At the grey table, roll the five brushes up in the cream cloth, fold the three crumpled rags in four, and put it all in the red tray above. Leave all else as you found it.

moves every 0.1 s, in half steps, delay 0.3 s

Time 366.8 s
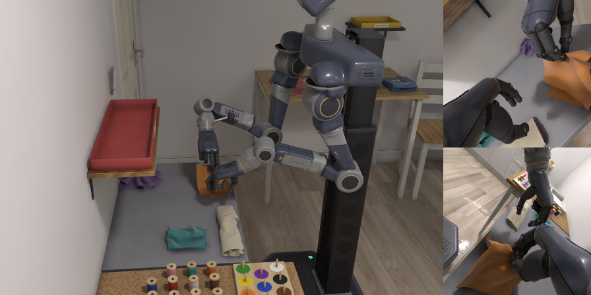C527 R492715636501600496515496401000t518546621i524560625m506557624r490543556l478542551e549701676 L500719598483598503597518483040t515480624i524426625m506426625r490460566l478461560e607698589

R490476510498522500500
R490476510498522500500
R490478510500520500500
hold
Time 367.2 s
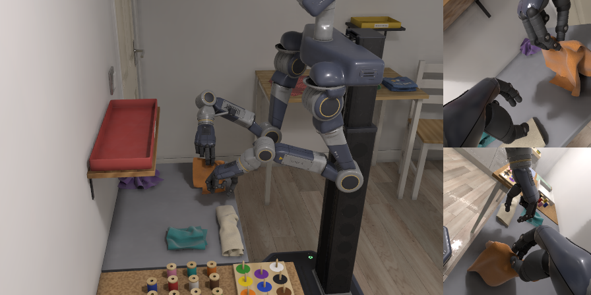C527 R489710638500600495500495400000t518546621i524559625m506557624r490543556l478542551e549701676 L500719598483598503597518483040t515480624i524426625m506426625r490460566l478461560e607698589

R500496502500504502500
hold
R502498500500500500500
hold
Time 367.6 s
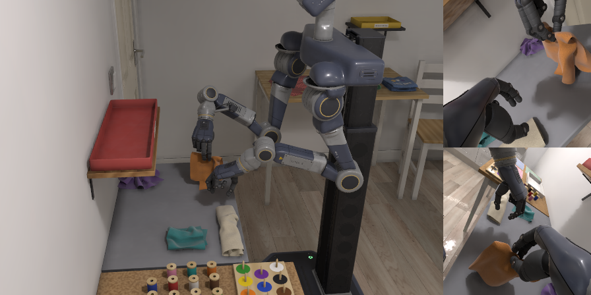C527 R487707640499600495488495401000t518546621i524559625m506557624r490543556l478542551e549700676 L500719598483598503597518483040t515480624i524426625m506426625r490460566l478461560e607698589

hold
hold
hold
hold
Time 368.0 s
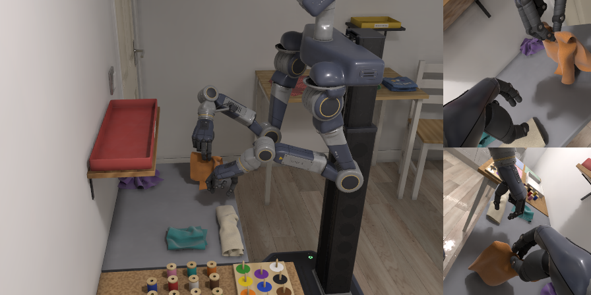C527 R487707640499600495488495401000t518546621i524559625m506557624r490543556l478542551e548700676 L500719598483598503597518483040t515480624i523426625m506426625r490460566l478461560e607698589

hold
hold
R500494504500504500500
R498488506500508500500
R496486508500508500500
